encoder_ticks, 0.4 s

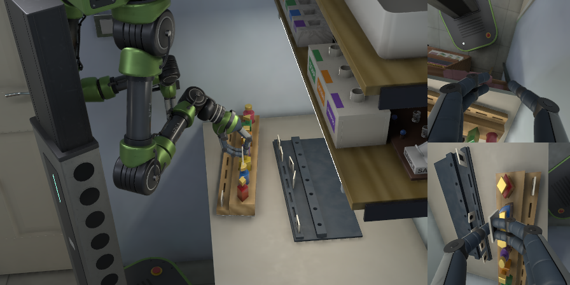R joints -34 -26 125 -56 -79 -113, 366 -194 975, 23 -25 -94, -79 52 -33, 0, tips 0 -17 146, 12 -2 140, -12 -2 140. L joints -23 -21 122 -40 -99 -96, 329 192 940, 0 0 -100, 37 93 0, 31, tips 0 25 146, 12 -23 147, -12 -24 147. Torso joints 756. Base. Camera -471 -1441 2108, 42 70 -59, 84 -54 -5
1666,1755,3471,1410,1149,763,0,0,-17,146,12,-2,140,-12,-2,140,1787,1804,3440,1588,919,956,31,0,25,146,12,-23,147,-12,-24,147,756,0,0,2048

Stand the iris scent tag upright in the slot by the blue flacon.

1469,1765,3388,1374,990,922,0,0,-8,142,12,-8,136,-12,-8,136,1787,1804,3440,1588,919,956,32,0,25,146,12,-23,147,-12,-24,147,756,0,0,2048
